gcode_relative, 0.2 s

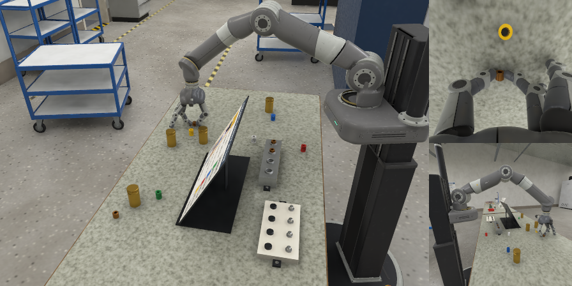R 672 -302 23, 0 0 -100, 100 -10 0, 14, tips 0 -21 175, 30 99 174, 0 16 177, -30 99 174. Base. Camera 616 1199 854, -2 -84 -54, -100 4 -2

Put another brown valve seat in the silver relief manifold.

G91 G1 X0.0 Y0.0 Z0.0 A0.0 B0.0 C0.0 S0.6
M100 (index) 0.0 -3.1 0.7
M100 (ring) 0.0 -3.1 0.7
